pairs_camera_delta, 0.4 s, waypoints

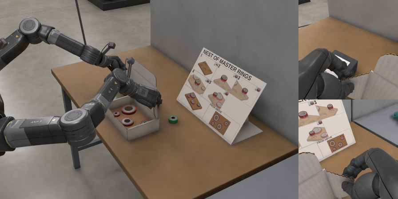R 21 5 1485, 25 36 90, 92 21 -34, 0, tips 14 42 123, 23 53 124, 7 55 126, -10 43 56, -22 41 51. L -117 -125 1688, 61 69 38, -10 55 -83, 0, tips 12 -41 123, 24 -51 125, 5 -54 125, -10 -43 56, -22 -42 50. Base. Camera 981, 0 -84 -54

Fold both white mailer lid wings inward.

R: position x=-38 y=+3 z=+13 rotation rx=+2.9 ry=+8.6 rz=+1.5 thumb thumb_x=+4 thumb_y=+14 thumb_z=-5 index index_x=-1 index_y=-4 index_z=-1 middle middle_x=-2 middle_y=-13 middle_z=-6 ring ring_x=-1 ring_y=+0 ring_z=+0 little little_x=+0 little_y=+0 little_z=+0 | L: position x=-11 y=+29 z=-28 rotation rx=+1.6 ry=-4.3 rz=-7.6 thumb thumb_x=+7 thumb_y=-14 thumb_z=-5 index index_x=-3 index_y=+12 index_z=-5 middle middle_x=+0 middle_y=+8 middle_z=-4 ring ring_x=+0 ring_y=+0 ring_z=+0 little little_x=+0 little_y=+0 little_z=+0 | base forward=+0 left=+0 turn_left=+0.0
